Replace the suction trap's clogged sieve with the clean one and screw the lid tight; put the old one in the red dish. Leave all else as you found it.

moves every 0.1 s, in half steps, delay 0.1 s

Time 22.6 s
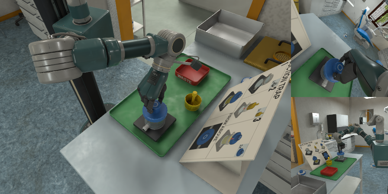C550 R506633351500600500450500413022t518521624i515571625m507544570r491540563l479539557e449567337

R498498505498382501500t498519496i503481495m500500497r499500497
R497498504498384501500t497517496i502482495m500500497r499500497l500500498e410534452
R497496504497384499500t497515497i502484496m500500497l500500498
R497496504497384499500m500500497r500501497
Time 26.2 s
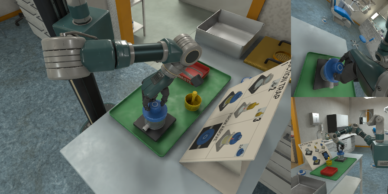C550 R506633351500600499410499457021t515521624i515572625m507543573r490541565l478539559e454567340

R499498503499386498500m500500497r500500497l501501497
R500496504499384498500t500519495i502480495m500500497r499500497l501501497
R500496504497386499500i502480495m500500497e434508465
R500496504498386501500m500500497r500500497l500500498
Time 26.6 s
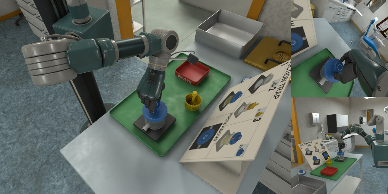C550 R506633351500600500469500405020t516522624i515571625m507543570r490541561l479540555e446567336

R497496504498386501500m500500497r500501497l500500498e411530454
R497496504499386498500
R497496504499386498500m500500497r500501497l500501498
R497496504500386500500e396574455
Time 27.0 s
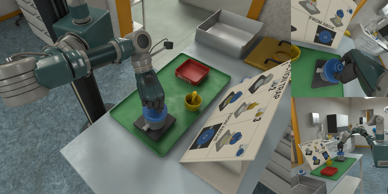C550 R506632352500600499548500412020t516523624i515571625m507543566r490541558l479540553e429573327

R497498504500388500500
R499498503499392498500m500501498r499501499l500501499
R498500501499398498500e438564483
R498498501502406499500
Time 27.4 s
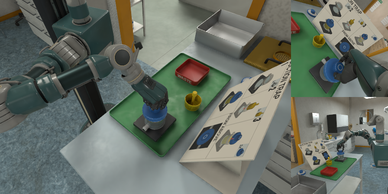C550 R506632352499600498596500473020t516523624i515571625m507544564r490542557l478541551e411588320

R498498501502434499500
R501498502502468499500
R500496504502490499500
R500492504
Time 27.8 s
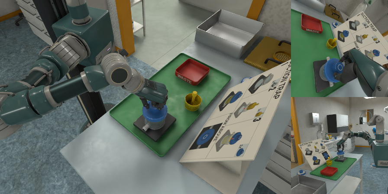C550 R506632352500600499599500513020t515523624i515571625m507544563r490542556l478542551e406594319

hold
hold
hold
R499472503500510500500
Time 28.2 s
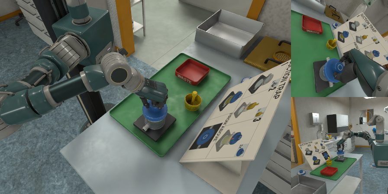C550 R506631352500600499599500513020t515523624i515571625m507544563r490542556l478542551e406594319

R498446505500520500500
R501430515500530500500e510458511
R504436527500534500500
R514466551500538500500
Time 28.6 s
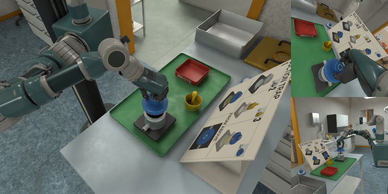C550 R506621354500600500600500497020t515523624i515571625m507544563r490542556l478542551e407589320

R521500574500540500500
R527524592500540500500e573430531
R528532595500538500500e584428541
R526540590500538500500e591434549
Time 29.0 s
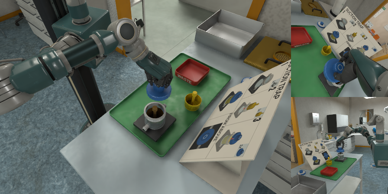C550 R511621369500600499595500469020t515523624i515571625m507544563r490542556l478542551e418576325

R521548579500540500500e592446553
R515560559502540499500e589462550
R511572541502538499500
R506576526502536499500
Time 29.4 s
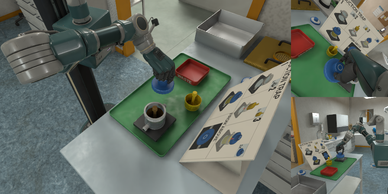C550 R515633383500600499583499444020t515523624i515571625m507544563r490542556l478542551e438564336

R503574516500532500500
R502564508500528500500
R500554504500522500500
R499540503500516500500
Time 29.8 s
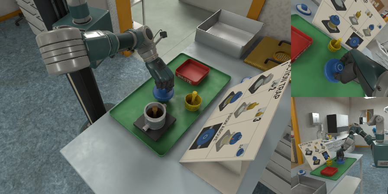C550 R516647385500600499569500427020t515523624i515571625m507544563r490542556l478542551e453564342

R498528501500512500500t500514497i502485496m500501500e520506510
R499514503t500505499i501495499m500501500
Rt500499500i500501500m500499500
R499500503t500499500i500501500m500499500
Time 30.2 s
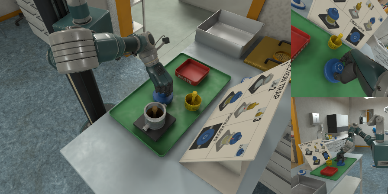C550 R516653385500600500563500423021t515522624i515571625m507545563r490542556l478542551e458566344

Rt500498500i500502500
Rt500498500i500502500
Rt500496500i500505500m500500502r500499501l500499501
Rt500496500i500504500m500500506r500499504l500500503
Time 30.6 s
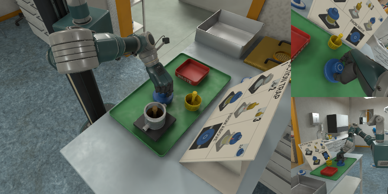C550 R516653385500600500563500423025t515519624i515574625m507544563r490542556l478542551e458566344

Rt500497500m500500507l500499503
Rm500500506r500499507l501497504
Rm499500506l501498505
Rr500499505l500500503
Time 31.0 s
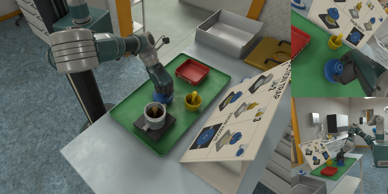C550 R516653385500600500563500423030t515516624i515577625m507544570r490540562l478539555e458566344

Rl500501503
Rm500500501l501500502
Rl501500501
R499496503t500497500i500503500l501499501
R499482503501508497500t500495500i500505500
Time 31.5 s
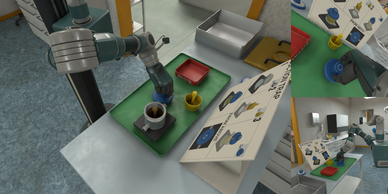C550 R516653385500600500563500423030t515516624i515578625m506543574r490540566l479539559e458566344

R499464503501518493500
R497446504502526490500
R495438503501530488500t500504500i500497500
R492438497501532488500t500506500i500490500
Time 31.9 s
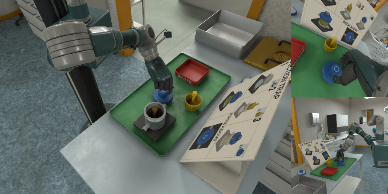C550 R516644385505600500552498415037t515512624i515582625m506543574r490540566l479539560e456563345

R491442491501532488500i500489500
R489450483503532488500t500504500i500495500e471476505
R486458476503534488500t500503500i500497500
R482464467503534488500t500503500
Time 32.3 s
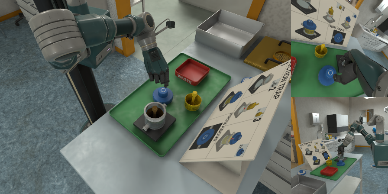C550 R515633382515599499530495405026t515518624i515573625m506543574r490540566l479539560e451557347

R479470461501534488500t500503500
R476478456501534488500t500501500i500497499
R476482451501534488500t501507499i501490498m500500499r500501499l500501499
R475488448503534488500t500501500i500498500m500500501r500501500l500501500
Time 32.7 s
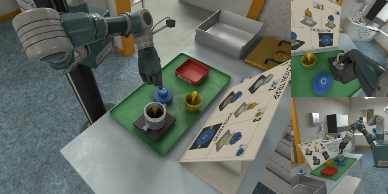C550 R511627373523597496505495400022t515520624i515571625m506543574r490540566l479539560e444556345

R472490447503532488500t501507499i501494499m500500499r500500499l500500499e458506478
R472492447501530488500t500499501i500505501m500500501r500500501l500500501
R474494450500528491500
R479496457501524493500i499505501
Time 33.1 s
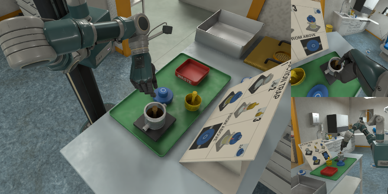C550 R505625361530595492482497402016t515524624i516568625m506543574r490540566l478539559e436557340

R483496466501520493500
R488496475501516493500
R489498483500512496500
R494498492
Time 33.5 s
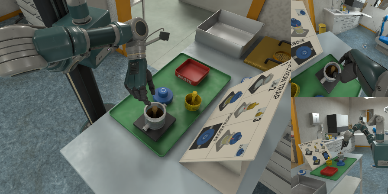C550 R502624354534593489469500405020t515523625i515571625m506543574r490540566l478539560e431560337

hold
hold
R499500503
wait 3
R505516502
